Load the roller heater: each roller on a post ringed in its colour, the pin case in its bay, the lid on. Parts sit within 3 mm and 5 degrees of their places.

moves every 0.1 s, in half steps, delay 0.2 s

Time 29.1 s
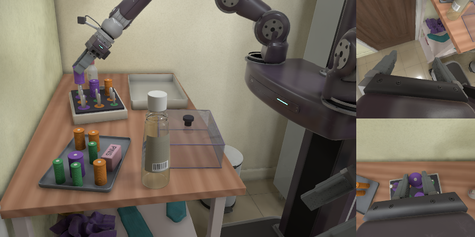C525 R420577496438574473461501592033e509489503 L558580335432573510525510596094e599471350

R503540501
R501540502
R500532500
R503522501
R503514501
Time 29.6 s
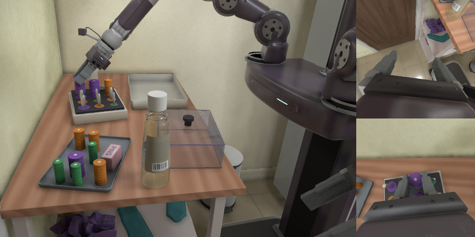C525 R420587496438574473461501592033e506496503 L558580335432573510525510596094e599471350

hold
hold
hold
R500498500500500500510
hold
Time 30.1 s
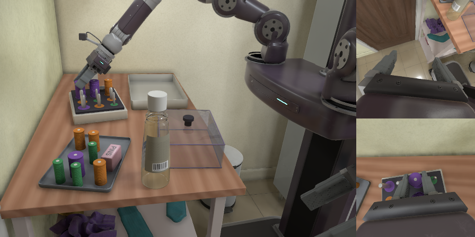C525 R420589496438574473461501592033e505497504 L558580335432573510525510596094e599471350

R503498501
hold
R503486501
R503466501
R509448482500494500500
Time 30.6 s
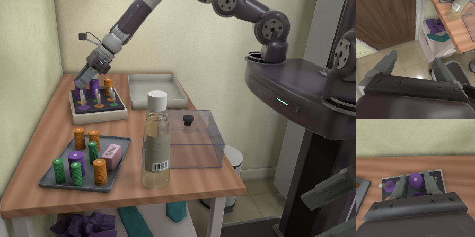C525 R420588496438574473461501592043e505497504 L558580335432573510525510596094e599471350

R518438449500484500500
R525450421500476500500
R529474403500474500500
R532490393500472500500
R534496391498472501500
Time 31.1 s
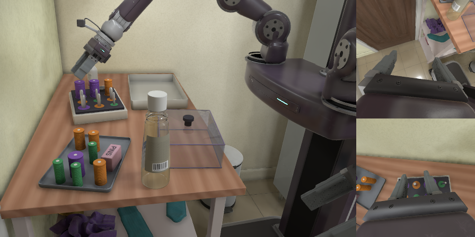C525 R424576481443574464448500585043e510487497 L558580335432573510525510596094e599471350

R534498391498472501500
R534498391500472500500
R534498391500472500500
R534498393498472501500
R534498393498474501500
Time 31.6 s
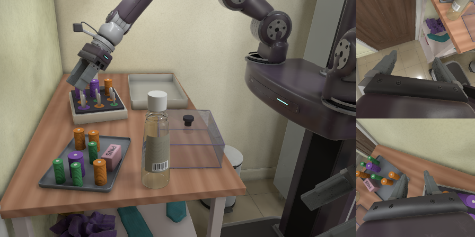C525 R432576450454574451427500569043e511486485 L558580335432573510525510596094e599471350

R534498393498474501500
R535498394500472500500
R535498394500472500500
R533498395498472501500
R533502395498472501500
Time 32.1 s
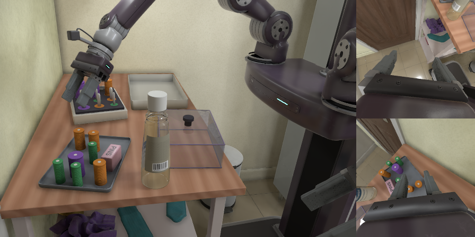C525 R441576421467574441412500548043e512488471 L558580335432573510525510596094e599471350

R531518407498474501500
R524542428498476501500
R516554456498482501500
R506548481498490501500
R503534497
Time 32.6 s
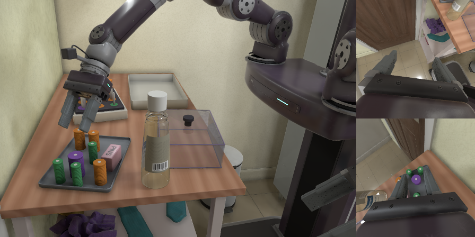C525 R448584398481574435404500527043e510500460 L558580335432573510525510596094e599471350

R501518502
R501508502
R501506504
hold
hold
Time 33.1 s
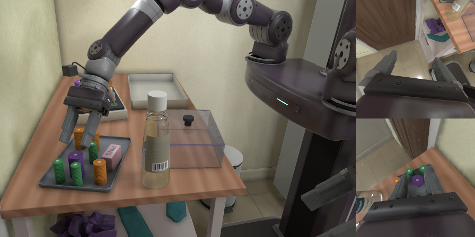C525 R449590397482573434403500526043e509505459 L558580335432573510525510596094e599471350

R501498502
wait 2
R499510503
R499524503
R499534503
R499534503
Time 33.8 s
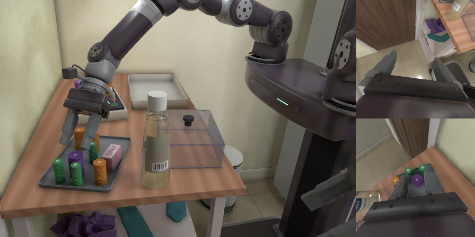C525 R448593398482573434403500526043e508507459 L558580335432573510525510596094e599471350

R501530504
R503522501500500500500
R501510502
hold
hold
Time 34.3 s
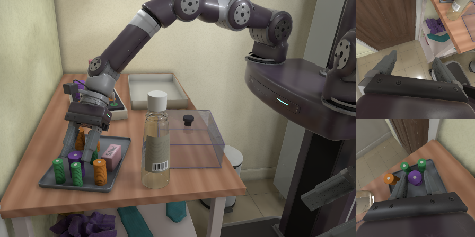C525 R448600398483573434403500526043e507513459 L558580335432573510525510596094e599471350

R503498501500500500485
hold
hold
hold
R501496502
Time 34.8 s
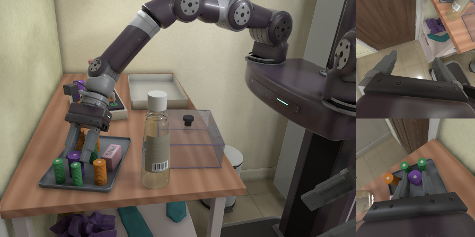C525 R448600398482573434403500526034e507513459 L558580335432573510525510596094e599471350

R501478502
R501454504
R503426503500502500500
R501408508500504500500
R497404527500514500500
R489412548499524498500
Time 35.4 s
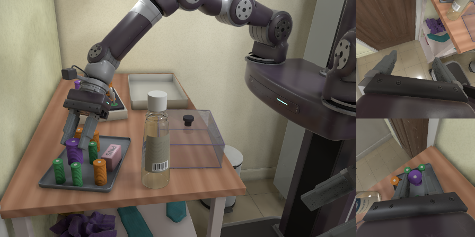C525 R448586398481573435404500528034e510502460 L558580335432573510525510596094e599471350

R483438574499528498500
R478466595500528500500
R476484606500528500500
R475494609500530500500
R477498610500530500500
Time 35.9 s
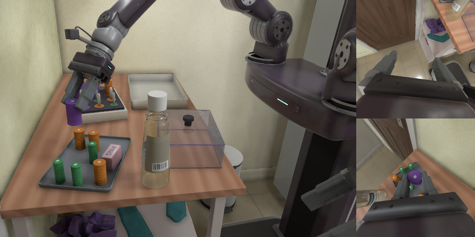C525 R443572418466573441413500550034e514486470 L558580335432573510525510596094e599471350

R477498610502530499500
R475498610502530499500
R475498610500530500500e497486541
R477498610500530500500e496488544 Le500502506
R476498608502528499500e498492543
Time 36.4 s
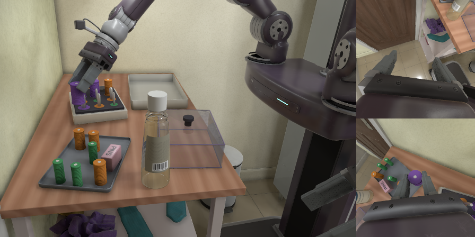C525 R436572447451573452430501572034e515481483 L558580335432573510525510596094e599471350

R479500603502526499500e498498537
R482502589500524500500e499500532
R488508563500516500500e495506523
R493512541500508500500e493510515
R497512520e493510509
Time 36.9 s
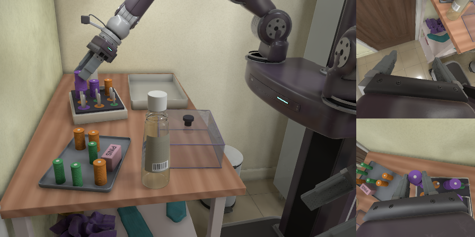C525 R431572471443573464447501585034e514480492 L558580335432573510525510596094e599472351

R500510506e494508502
R503506501501500502500e498504501
R502502499e497504499
Re497502499
hold
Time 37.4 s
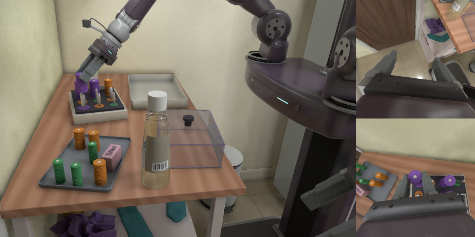C525 R431575473442573465448500585034e513482493 L558580335432573510525510596094e599472351

hold
hold
R501506502
R499512503
R499516503
R501520502
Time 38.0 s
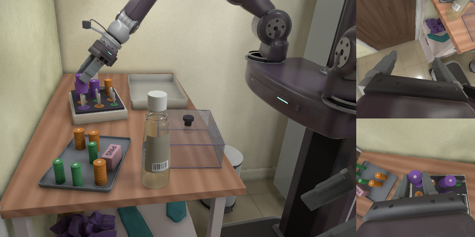C525 R430577473442573465448500585034e512483493 L558580335432573510525510596094e599472351

R501530502
R501540502
R501542502
R501532502
R501522502
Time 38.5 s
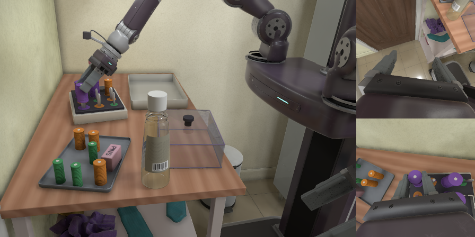C525 R430586473442573464448500585034e508489493 L558580335432573510525510596094e599472351

R501514502
R501506502
hold
hold
R501500502500500500510
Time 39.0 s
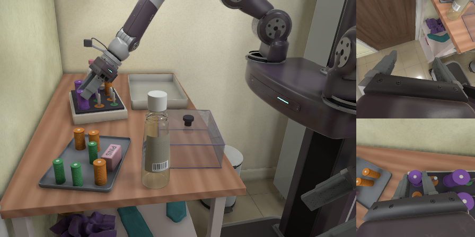C525 R430590473442573464448500585034e507492493 L558580335432573510525510596094e599472351

hold
hold
hold
R504486501
R504468501
R507452489500496500500
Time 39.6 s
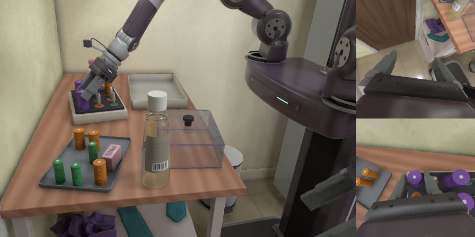C525 R430590473442573464448500585044e508491493 L558580335432573510525510596094e599472351

R514440468500490500500
R522444441500484500489
R531466419500480500500
R535486407500478500500
R538496402500476500500
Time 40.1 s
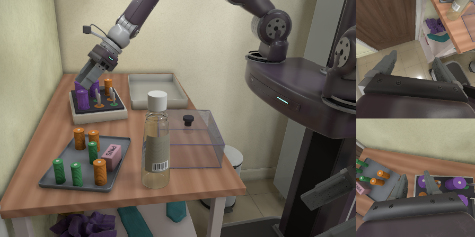C525 R434577464445573460441500581044e513482488 L558580335432573510525510596094e599472351

R538498404498476501500
R538498404497478499500
R538498404499478498500
R538498404500476500500
R537502406498476501500
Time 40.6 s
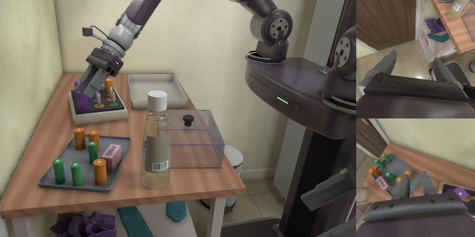C525 R443576438455573449425500567033e516481476 L558580335432573510525510596094e599472351

R537508406498478501500
R534524420500480500500
R524544443500480500500
R514550468497484499500
R506542487
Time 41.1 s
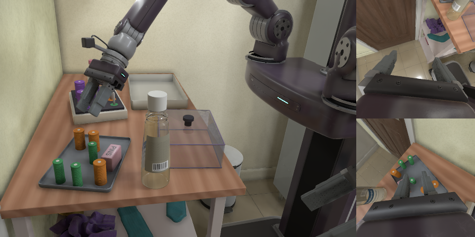C525 R452580413466574441413499550033e515487465 L558580335432573510525510596094e599472351

R502528499
R501516502
R501510502
R501506502
hold
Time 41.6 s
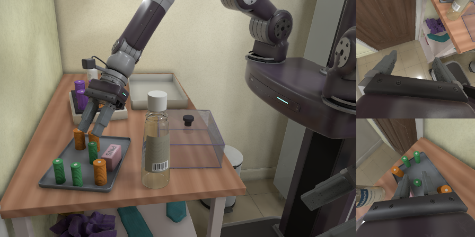C525 R454589410469573439411501545033e513493464 L558580335432573510525510596094e600472351

hold
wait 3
R501498504
hold
hold
hold
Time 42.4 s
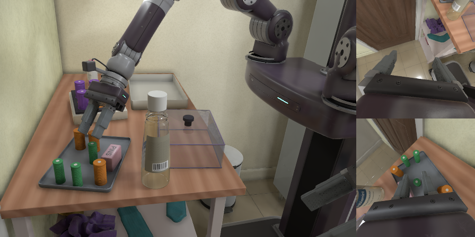C525 R453590410469573439411501545033e512494464 L558580335432573510525510596094e599472351

R503510501
R503522503501498502500
R503530503
R501532502
R501530502
R501520502
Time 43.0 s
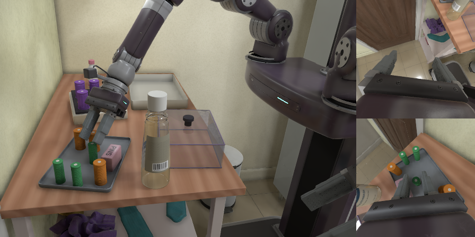C525 R454596410470573439410500545033e511498463 L558580335432573510525510596094e599472351

R503510503
R503502501
hold
R501498502500502500483
hold
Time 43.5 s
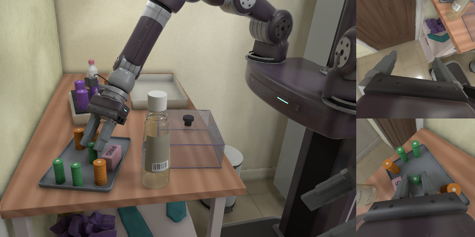C525 R454600410469573439411500545033e510501462 L558580335432573510525510596094e599472351

R501498502500500500500
hold
R501494504
R503476503
R503452501
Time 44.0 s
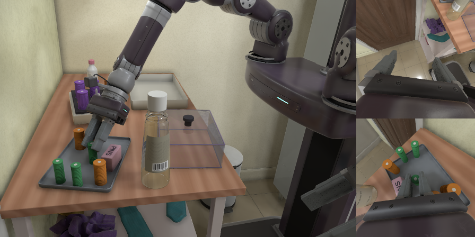C525 R454599410469573439411500545021e510501462 L558580335432573510525510596094e599472351

R503424503500502500500
R501402508500504500500
R493396524500510500500
R484404544499516498500
R474434571499520498500
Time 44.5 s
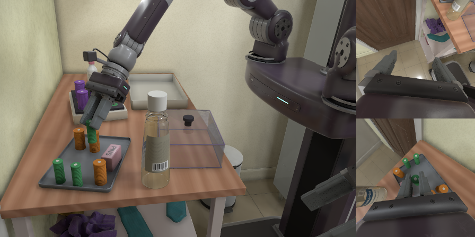C525 R453579412466573441413499549021e517485466 L558580335432573510525510596094e599472351

R463462594500520500500
R458484604500520500500
R457494608500522500500
R457498608500522500500
R457498608502520499500
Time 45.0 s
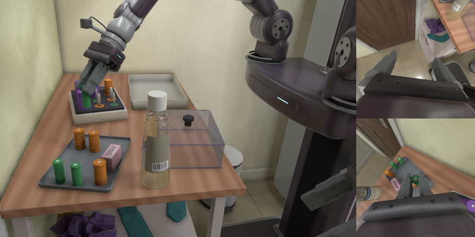C525 R443569436456573447423500564021e518478478 L558580335432573510525510596094e599472351

R457498608502520499500
R459498606501520502500
R459500606501520502500
R459498608500522500500
R459498608500522500500
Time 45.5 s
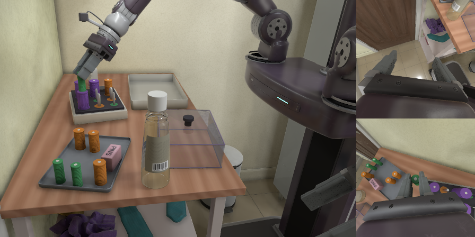C525 R432569464447573457436500577021e515480491 L558580335432573510525510596094e599472351

R459498608501520502500
R459498606501520502500
R461498605500520500500
R462502598500520500500
R467506586503518501500
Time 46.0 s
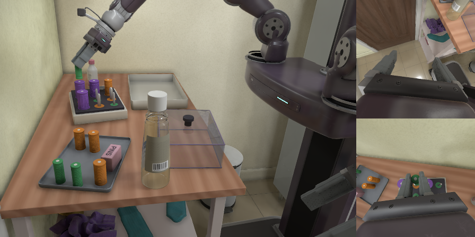C525 R421569493440573467452501588021e511485503 L558580335432573510525510596094e599472351

R477514561503512501500
R487518534
R495516515
R499512504
R502506499
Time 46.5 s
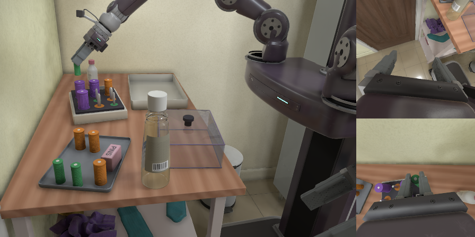C525 R415573508437573473460500592021e508493509 L558580335432573510525510596094e599472351

R502502499
R502500499
hold
hold
hold
hold
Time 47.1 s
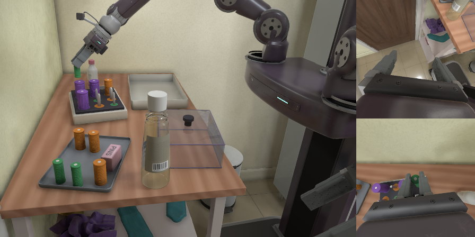C525 R415574508437573473460500592021e508493509 L558580335432573510525510596094e599472351

R504498499
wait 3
R503506501
R503514501498500501500
R503518501
R502522499
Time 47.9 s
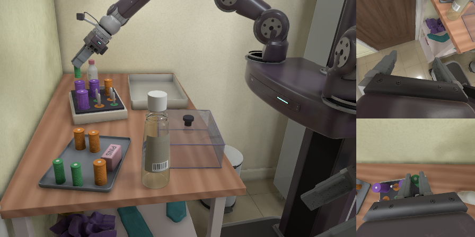C525 R415576507437573473460500592021e507494509 L558580335432573510525510596094e599472351

R502532499
R500540500
R500540500
R502534499
R502522499
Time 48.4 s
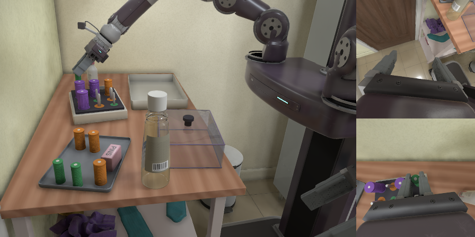C525 R415584507437573473460500592021e505500510 L558580335432573510525510596094e599472351

R502514499
hold
hold
R500502500
hold
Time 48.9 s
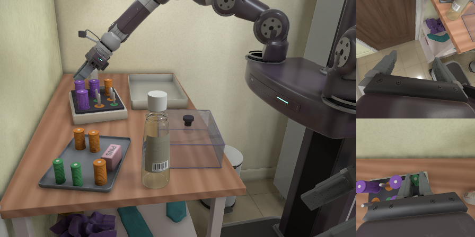C525 R415589507437573473460500592021e504503510 L558580335432573510525510596094e599472351

R500502500500500500510
R500500500
R500494500
R503472501
R507452495
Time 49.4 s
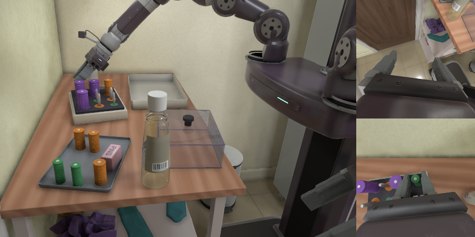C525 R415590507438573473460500592031e504503510 L558580335432573510525510596094e599472351

R517440469500492500500
R527440438500484500508
R535460413500478500500
R543484398499476498500
R546498395499478498500
